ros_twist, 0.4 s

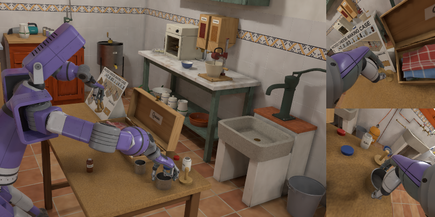R 562 -345 44, 0 0 -100, 95 -30 0, 79, tips 15 0 124, 24 93 125, 6 94 125, -10 40 66. L 513 397 167, 0 0 -100, -91 -41 0, 13, tips 16 -32 124, 22 -60 125, 4 -58 125, -13 -54 122. Base. Camera -147 -1449 877, 49 80 -35, 87 -49 8

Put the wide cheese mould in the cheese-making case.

right_twist: {linear: {x: 0.000, y: 0.000, z: 0.000}, angular: {x: 0.00, y: 0.00, z: 0.00}}
right_gripper: {position: 0.054}
right_thumb: {thumb_x: 0.000, thumb_y: 0.010, thumb_z: 0.000}
right_index: {index_x: 0.000, index_y: -0.012, index_z: 0.000}
right_middle: {middle_x: 0.000, middle_y: -0.022, middle_z: 0.000}
right_ring: {ring_x: 0.000, ring_y: 0.000, ring_z: 0.000}
left_twist: {linear: {x: 0.000, y: 0.000, z: 0.000}, angular: {x: 0.00, y: 0.00, z: 0.00}}
left_gripper: {position: 0.000}
left_thumb: {thumb_x: 0.000, thumb_y: 0.000, thumb_z: 0.000}
left_index: {index_x: 0.000, index_y: 0.000, index_z: 0.000}
left_middle: {middle_x: 0.000, middle_y: 0.000, middle_z: 0.000}
left_ring: {ring_x: 0.000, ring_y: 0.000, ring_z: 0.000}
cmd_vel: {linear: {x: 0.000, y: 0.000}, angular: {z: 0.000}}
